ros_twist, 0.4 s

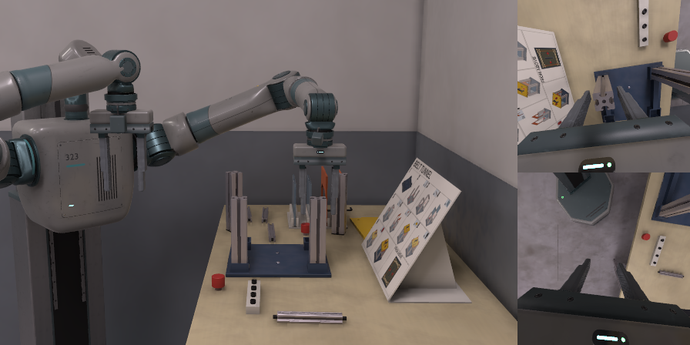R 474 -97 277, 0 0 -100, 68 73 0, 64. L 630 363 172, -1 1 -100, -68 -73 0, 64. Base. Camera 1691 -794 580, -73 66 -20, 67 74 0

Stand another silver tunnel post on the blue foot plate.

right_twist: {linear: {x: 0.000, y: 0.000, z: 0.000}, angular: {x: 0.00, y: 0.00, z: 0.00}}
right_gripper: {position: 0.064}
left_twist: {linear: {x: 0.001, y: 0.000, z: 0.128}, angular: {x: 0.00, y: 0.00, z: 0.00}}
left_gripper: {position: 0.064}
cmd_vel: {linear: {x: 0.000, y: 0.000}, angular: {z: 0.000}}
